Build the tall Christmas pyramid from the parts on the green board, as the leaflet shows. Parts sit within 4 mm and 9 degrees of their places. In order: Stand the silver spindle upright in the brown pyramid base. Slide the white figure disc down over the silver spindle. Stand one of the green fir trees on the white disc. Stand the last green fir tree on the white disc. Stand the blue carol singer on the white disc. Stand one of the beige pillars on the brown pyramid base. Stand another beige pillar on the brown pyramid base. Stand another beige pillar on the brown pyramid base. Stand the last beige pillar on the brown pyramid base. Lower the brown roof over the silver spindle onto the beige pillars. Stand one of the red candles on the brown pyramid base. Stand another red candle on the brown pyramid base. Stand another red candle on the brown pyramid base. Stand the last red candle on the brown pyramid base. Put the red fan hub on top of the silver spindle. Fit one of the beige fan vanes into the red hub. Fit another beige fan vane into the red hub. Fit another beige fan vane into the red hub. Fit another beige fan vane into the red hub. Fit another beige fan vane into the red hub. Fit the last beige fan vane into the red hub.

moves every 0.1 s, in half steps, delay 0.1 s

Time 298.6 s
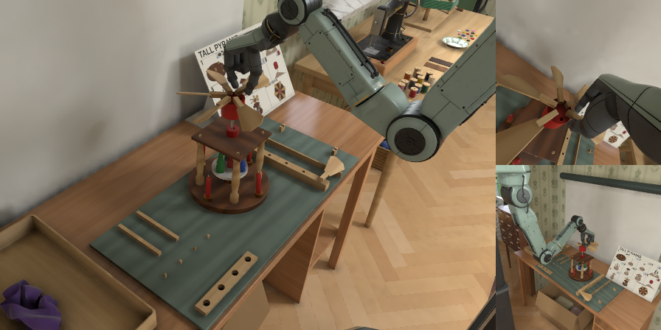C539 R509626485503600505423499564010t519536649i521576650m508554585r487549578e594611422

R540462500488500508500m500500502r500500501
R569474504481500514500m500500502
R592496505476500518500
R602522507475500517500
R594546508478500514500m500499501
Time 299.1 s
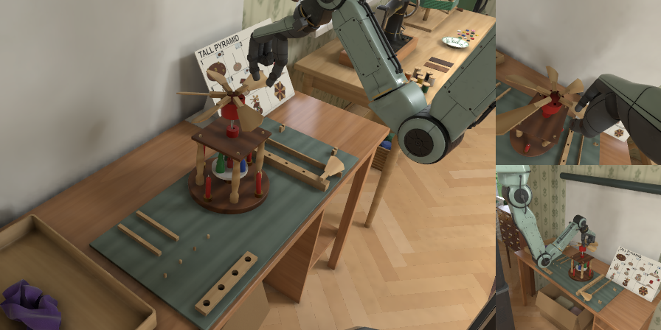C539 R525620484491599491423499564009t519537649i521576650m508553589r487549580e601612422

R584564509482500510500
R577574510488500508500
R573578511488502508500
R573578511488502508500
R573578511490500506500
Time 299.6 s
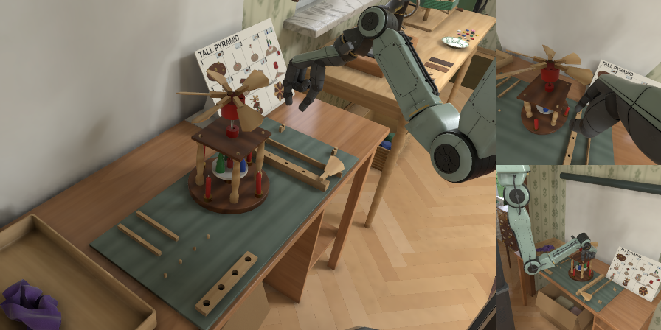C539 R546638486481595476423501564008t519537649i521576650m508552589r487549580e616616412

R572580509490500506500
R567582510490500506500
R562586510491500505500
R559588510493500504500
R558588508493502504500
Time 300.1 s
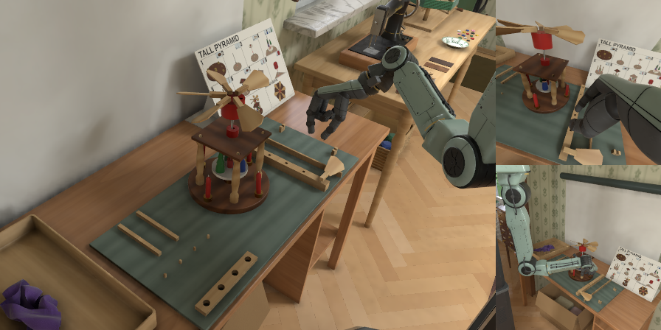C539 R565661489475591467423502564008t519537649i521576650m508552589r487549580e620616407

R555588508493502504500
R549584508493500504500
R536572505494500502500
R516552497
R501532492500500500500
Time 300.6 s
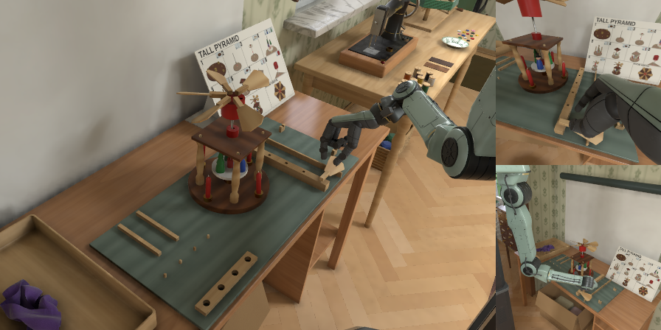C539 R577683490470587461423503564008t519537649i521576650m508552589r487549580e621616412

R496514493
hold
hold
hold
hold
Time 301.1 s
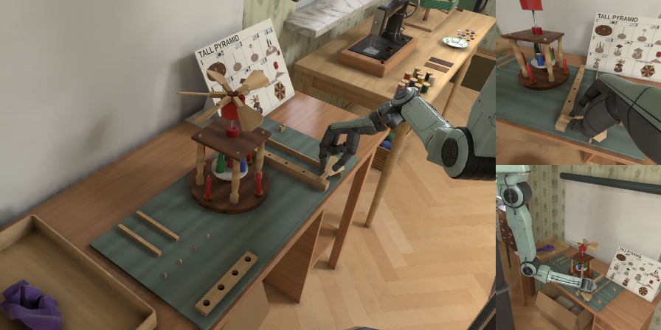C539 R577686489470587461423502564008t519537649i521576650m508552589r487549580e621616412

hold
hold
R496514495497502500500
R494526490t500502500i500498500
R492528488497500500500t500504499i500496499
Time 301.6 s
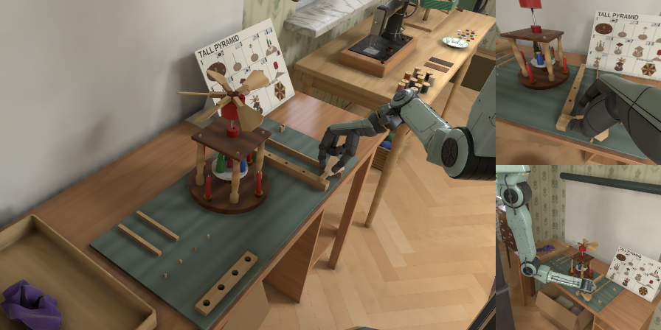C539 R576688488470587460424503565008t519537649i521576650m508552589r487549580e621616412

R492526488t500501500i500498500
R495516494t500503500i500496500
R497506497t500503500i500496500
R499502498t500504500i501495500
Rt500504500i501495500
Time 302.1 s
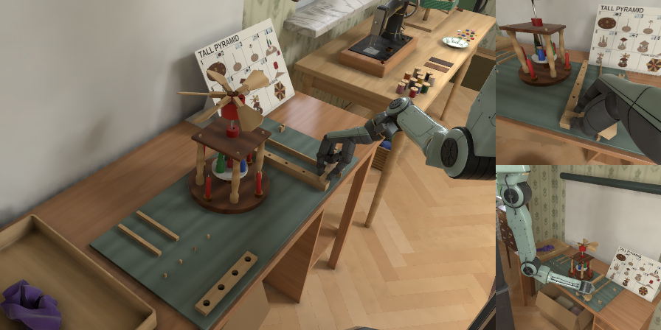C539 R575692486470586459424504565001t520541649i521571650m508552589r487549580e620616412

Rt500501499i500498499
Rt501505498i501495498m500500498r500500498
Rt501509497i501492497m500500496r500500496
Ri501491497
Rm500500496r500500496
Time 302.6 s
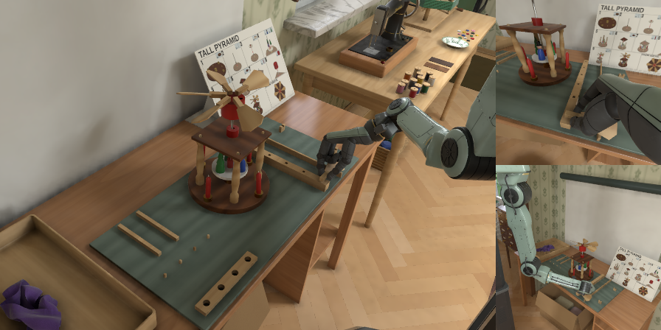C539 R575692486470586459424504565000t520542648i522569650m508552587r487549577e620616412

Rt501509498m500500496r500500497
Rm500500496r500500497
Rm500500496r500501497
hold
Rm500500496r500501497
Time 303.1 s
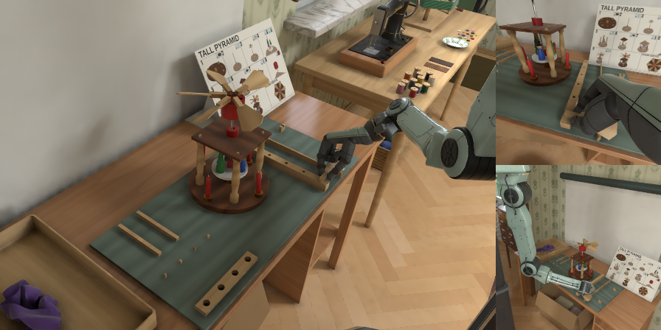C539 R575692486470586459424504565000t520543648i522569650m508553581r487549572e620616412

R500498500
R498484501m500500497r500501497
R497464503500502500500m500501498
R491444502500506500500
R483430502503510500500
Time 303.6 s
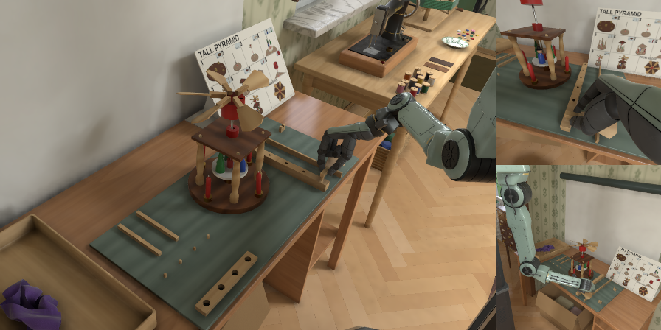C539 R574687487470586460425504565000t520543648i522569650m508553577r487551568e620616411

R466422500503518500500
R453416498503526500500
R448412498503530500500
R445412497503530500500
R443412499504530499500
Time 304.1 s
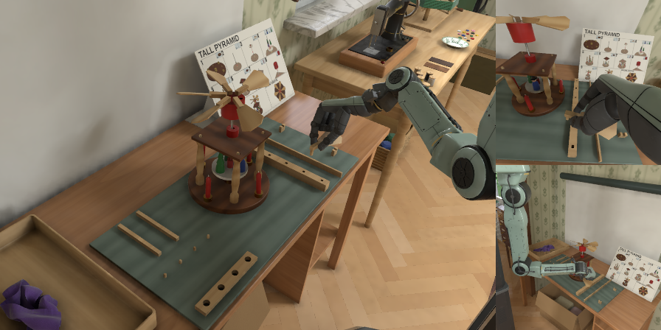C539 R563664487463588470440502580000t520543648i522569650m508554576r487551568e621616399

R443412499506532500500
R445412495504534502500
R444412493504534502500
R444416490504534499500
R443422489504532499500
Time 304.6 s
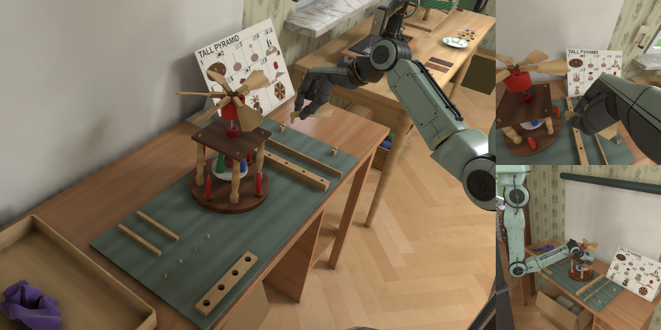C539 R547640487457590487468499595000t520543648i522569650m508554576r487551568e625616394

R443432486504532502500
R442442482504530502500
R439452476503528500500
R435460471502526499500
R433466468503526497500
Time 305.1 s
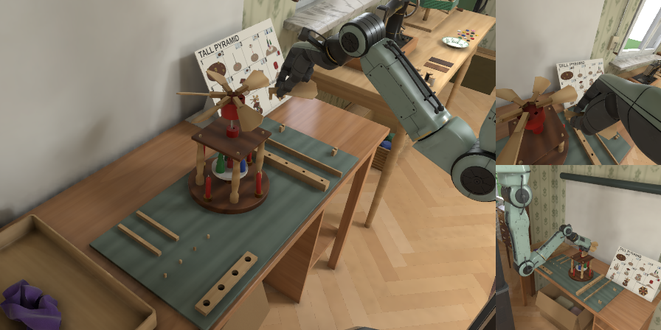C539 R531624482456590503496495600000t520543648i522569650m508554576r487551568e622616402

R429470467504526499500
R427472465503526500500
R446488475503520500500
R474512488500510500500
R493518495
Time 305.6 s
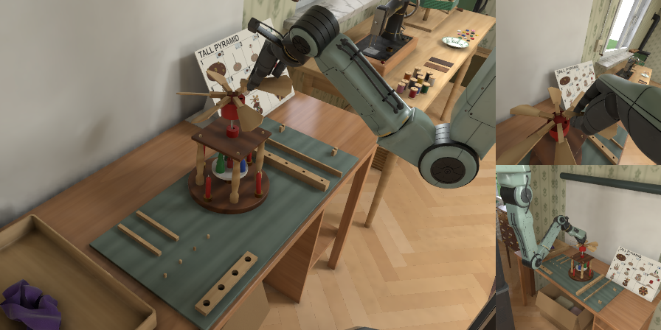C539 R515618474459590516518491598000t520543648i522569650m508554576r487551568e606615408

hold
hold
hold
hold
hold
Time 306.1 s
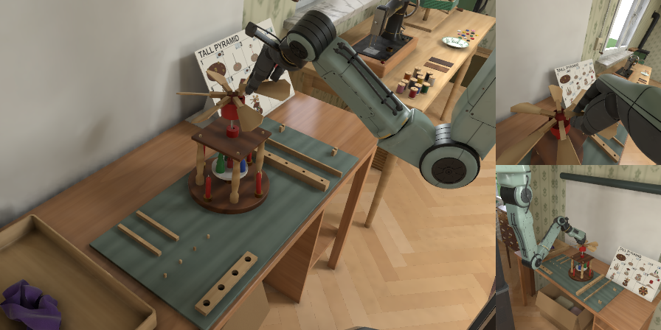C539 R514620474459590515518492598000t520543648i522569650m508554576r487551568e606615408

hold
R501500502
hold
hold
R500502503496500501500
